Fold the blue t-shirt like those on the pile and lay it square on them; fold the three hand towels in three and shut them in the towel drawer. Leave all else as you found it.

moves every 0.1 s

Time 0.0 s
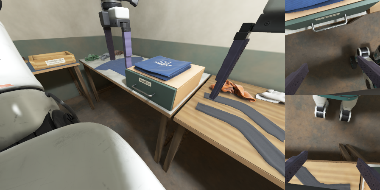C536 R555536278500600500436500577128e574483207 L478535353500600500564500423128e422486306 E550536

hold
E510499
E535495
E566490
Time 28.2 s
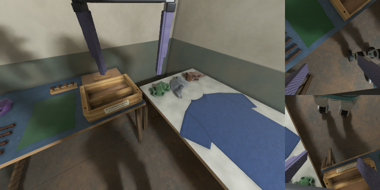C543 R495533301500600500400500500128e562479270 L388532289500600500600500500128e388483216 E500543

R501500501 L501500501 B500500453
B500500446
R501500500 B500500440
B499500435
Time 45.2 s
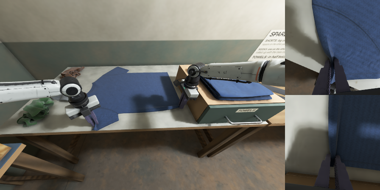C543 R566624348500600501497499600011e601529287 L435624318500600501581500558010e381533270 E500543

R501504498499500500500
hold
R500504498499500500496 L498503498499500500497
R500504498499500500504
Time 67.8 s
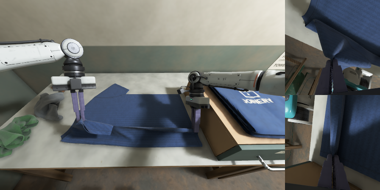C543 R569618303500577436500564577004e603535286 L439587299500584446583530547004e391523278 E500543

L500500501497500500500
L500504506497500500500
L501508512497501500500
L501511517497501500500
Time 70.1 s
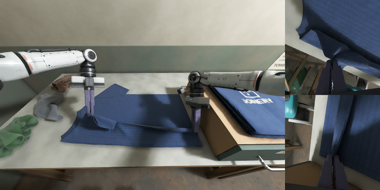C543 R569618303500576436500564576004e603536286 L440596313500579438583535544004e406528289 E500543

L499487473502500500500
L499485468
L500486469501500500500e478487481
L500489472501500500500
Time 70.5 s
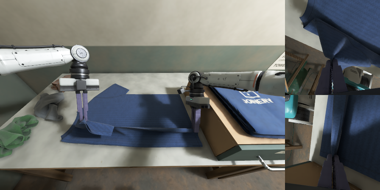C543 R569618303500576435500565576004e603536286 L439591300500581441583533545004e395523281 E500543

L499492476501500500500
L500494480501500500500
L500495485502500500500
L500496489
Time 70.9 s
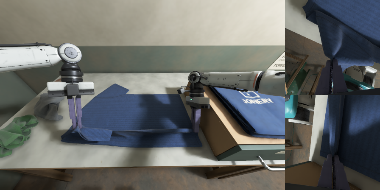C543 R569618303500576435500565576004e603536286 L439588292499582443583532546004e389521275 E500543

L500498493501500500500
L500501498
L500505503499500500500
L500509508498500500500
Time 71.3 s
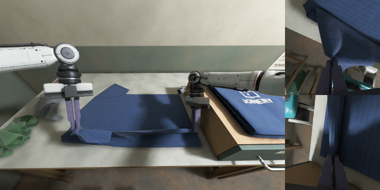C543 R569618303500576436500564576004e603536286 L439588290500583444583531546004e388522274 E500543

L501514514497500500500
L501518517497500500500
L501521519498500500500
L501522520498500500500
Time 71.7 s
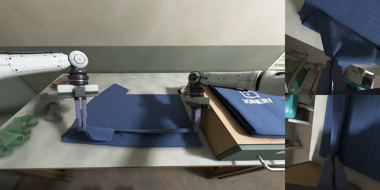C543 R569618303500577436500564577004e603536286 L440596297500580440583533545004e393526280 E500543

L502521520498500500500
L502519519498500500500
L501518517e517509513
L501517516500500501500e516509511
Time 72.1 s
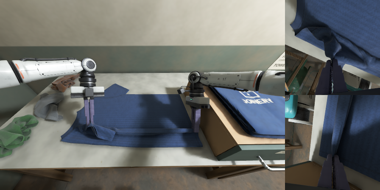C543 R569618303500577436500564577004e603536286 L440605305500578437583535543004e401531287 E500543

L502517517500500500500e517511511
L502517517499500500500e520512512
L502516516
L502516515
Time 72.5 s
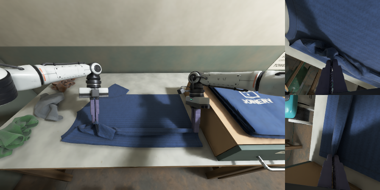C543 R569618303500576436500564576004e603536286 L441612313500577436583536543004e410537292 E500543

L501514513500500500500
L501510510
L501505505
hold
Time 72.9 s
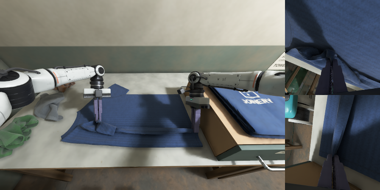C543 R569618303500576436500564576004e603536286 L442617317500577436583536543004e415541294 E500543

hold
hold
L500500500499500500500
L500499500
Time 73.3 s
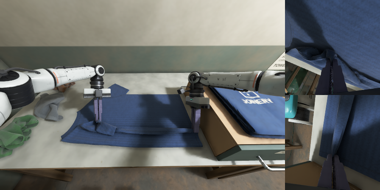C543 R569618303500576436500564576004e603536286 L442617317500577436583536543004e416541294 E500543

L499495497501500500500
L499490494502500500500
L499484490503500500500
L499480486504500500500
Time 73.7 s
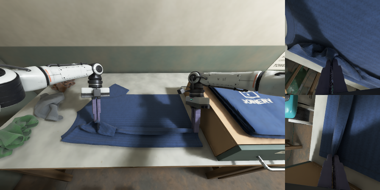C543 R569618303500576435500565576004e603536286 L441612314500579438583535544004e410537292 E500543

L498478484504500500500
L499479484504500500500e478480485
L499480483504500500500e480481485
L499480483504500500500
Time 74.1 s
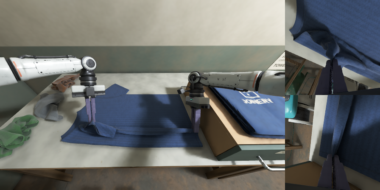C543 R569618303500576435500565576004e603536286 L441603307500583445583531546004e399528285 E500543

L498480483504500500500
L498480483504500500500
L499481482503500500500
L499482482503500500500
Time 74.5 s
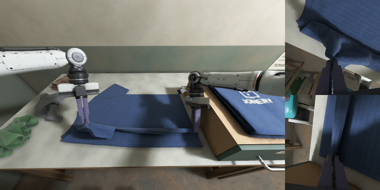C543 R569618303500576435500565576004e603536286 L440594299500587451583528548004e391523278 E500543

L499482482504500500500
L499482481504500500500
L499483480503500500500
L499484480503500500500e488491482
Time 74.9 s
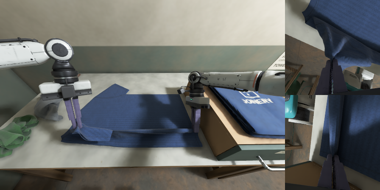C543 R569618303500576435500565576004e603536286 L440587291500590457583524550004e385520270 E500543

L499484479503500500500
L499484479503500500500
L498488484503500500500
L499492488
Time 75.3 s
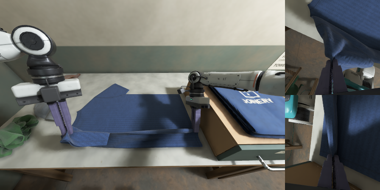C543 R569618303499576436500564576004e603536286 L439580283500593462583521552004e380517262 E500543

L500496494500500500500
hold
hold
hold
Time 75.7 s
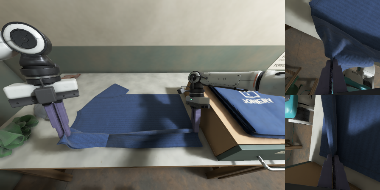C543 R569618303500576436500564576004e603536286 L439579281500593462583521552004e379517261 E500543

hold
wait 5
L500503502499500500500
L500507505498500500500
L501511509496500500500
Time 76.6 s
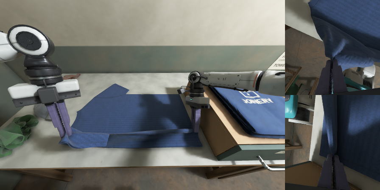C543 R569618303500576436500564576004e603536286 L439580282500592461583522551004e380517263 E500543

L502514512495500500500
L502515513495500500500
L501515513496500500500
L501515513496500500500
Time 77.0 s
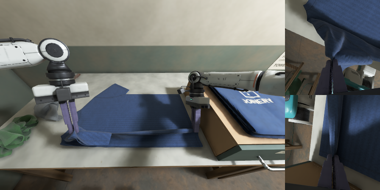C543 R569618303500576436500564576004e603536286 L440587288500588453583526549004e384520269 E500543

L501515514496500500500
L501515514496500500500
L501514514496500500500
L501514514497500500500e512505513
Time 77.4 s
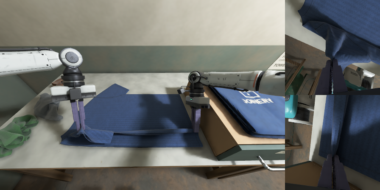C543 R569618303500577436500564577004e603536286 L440593294500585447583529547004e389523276 E500543

L501514514497500501500e513504513
L500514515497500501500e514508514
L500514515496500500500e514509513
L501514515496500500500
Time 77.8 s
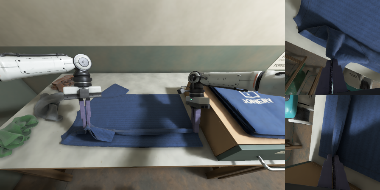C543 R569618303500576436500564576004e603536286 L441600300500581442583532545004e396527282 E500543

L501513515497500500500
L501511512498500500500
L500507508498500500500
L500504504
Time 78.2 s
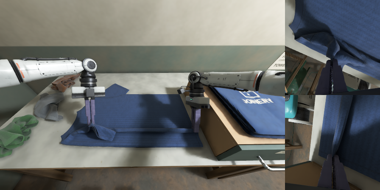C543 R569618303500576436500564576004e603536286 L441604306500579438583534544004e401531287 E500543

hold
L500500500
hold
hold
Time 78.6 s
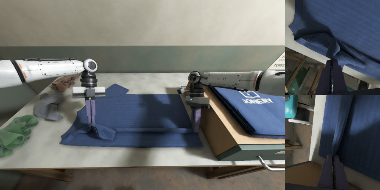C543 R569618303500576436500564576004e603536286 L441605306500579438583534544004e402531287 E500543

hold
hold
L500502503
L500505508
R500500501 L501509512
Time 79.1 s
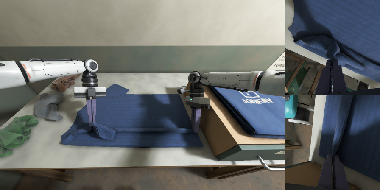C543 R569618303500576436500564576004e603536286 L441606308500578438583534544004e403532288 E500543

R501500502 L501511515
L502512516
R500500501 L502511517
L501511517501500500500
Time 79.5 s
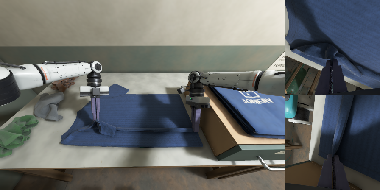C543 R569618303500576436500564576004e603536286 L442611315500578438583534544004e410536292 E500543

R500500501499500499500 L501511517502500500500
R500501501498500499500 L502511517503500501500
R500501501498500500500 L502511517
R500501501498500500500 L502509514502501500500
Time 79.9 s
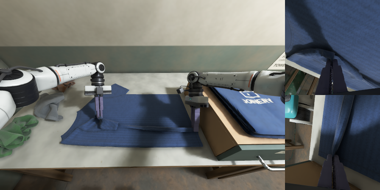C543 R569618304500575434500566575004e601537287 L442616323500580440583534545004e418541295 E500543

L501506509
L500503505
hold
hold
hold
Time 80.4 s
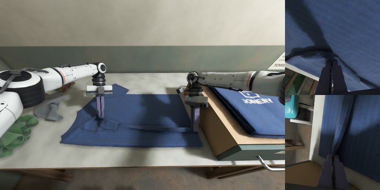C543 R569618304500574433500567574004e601537288 L443617325500581441583533545004e421542296 E500543

hold
R500500500500500500530 L500500500500500500540
L500500500500500500540
L500500500500500500540
L500500500500500500540
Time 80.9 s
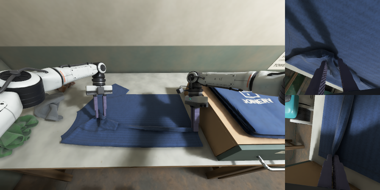C543 R569618304500575433500567575012e601537288 L443617325500581441583533545040e421542296 E500543

L500500500500500500526
hold
hold
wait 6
R500496504501500500500 L500495502502501499500
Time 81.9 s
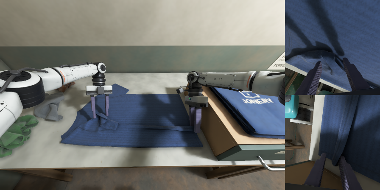C543 R569618304500574433500567574034e601537288 L443617325500581441583533545055e421542296 E500543

R500492508503500500504 L500490505504503498503
R499487511505500500500 L500485508507505497500e491482497
R499483514506500500507 L501482510509506497500e489477496
R499481516507500500500e500483498 L500480511509507497500
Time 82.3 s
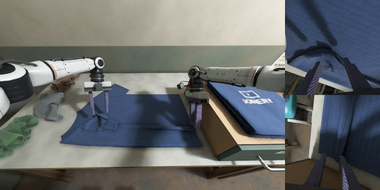C543 R569614308500578437500563578034e601534287 L443612327499585448587527542058e417535294 E500543

R499481517507500500507 L500480511508507496500
R499481517507500500500 L500480512509507496500
R500483516506500500500 L500481511509507496500
R500486512505500500500 L500484509507505497500
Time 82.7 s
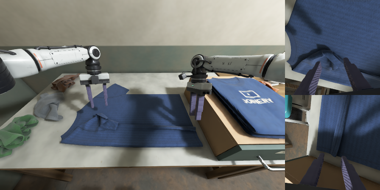C543 R569604316500585447500553585044e601527287 L443602333500592462593515535058e412528292 E500543

R499490509504500500500 L500489506504503498500
R499495505 L500495503502502499500
L500498501
hold
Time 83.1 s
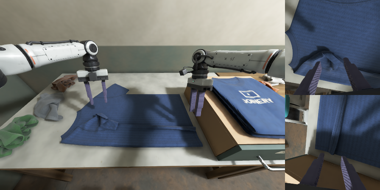C543 R568602318500587450500550587044e601526287 L443599335500594466594512532058e410526291 E500543

hold
R498500495502498501497 L501501494502502500500
R496501491504495502490 L503501487505504499500
R494501486507493502500 L504500480507506499500
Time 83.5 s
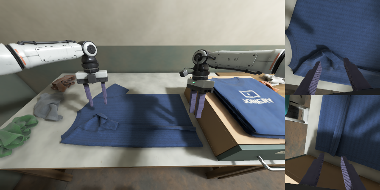C543 R567602316501589454495546589044e603524285 L444599331499596470595509528058e406525288 E500543

R491503483509492503482 L505502475508509498500
R491504483509491504500 L506503473509510498500
R493505483509491504493 L506504475509509498500e476492480
R494507484509491504500 L506505476509509498500
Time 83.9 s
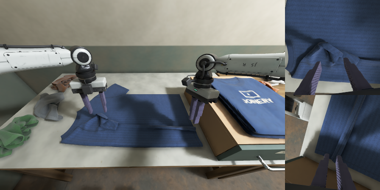C543 R564604308502595468480532593019e612522278 L446601320498599485599504515058e395521280 E500543

R495508485509491504492 L505506477509510498500
R497508487509491504500 L505507478509510498500
R498508487509492503500 L505508479508510498497
R500510488509495502500 L505511479505510499500
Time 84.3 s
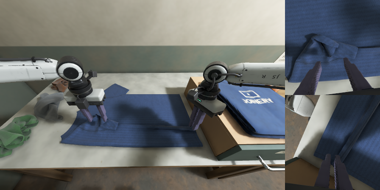C543 R562607303501598481468519593011e619523271 L448604311500600498600500502058e386522273 E500543

R501512489509498501496e513501485 L506515479502512499495
R502515489508499501500 L506521479500513500500
R503518490508500500495 L504525481500513500500
R502521493507500500500 L503527487500511500500
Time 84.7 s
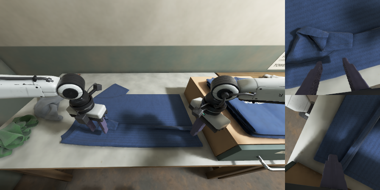C543 R563615298500600496466504594000e624525265 L450614301500600500598500480053e385526272 E500543

R501521496506500500500 L502527493500509500500e502510505
R500519498 L501523497e503507505
R500516499501500500500 L500516499500502500500e502505503
R500509500 L500509500
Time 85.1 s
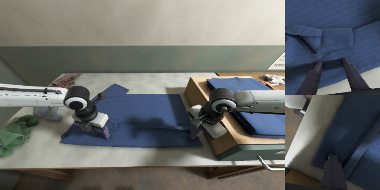C543 R563622297500600500466500594000e625528264 L451622300500600500596500474053e386529274 E500543

L500503501500500499497
L500501501500499499496
L500501500500499500509
hold
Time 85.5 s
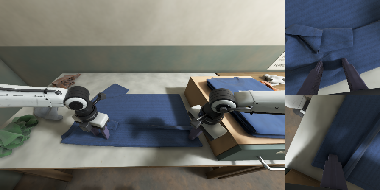C543 R563623297500600500466500594000e625528264 L451623300500600500597500474049e386529274 E500543

hold
hold
hold
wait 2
R500499501500503500500 L502499501
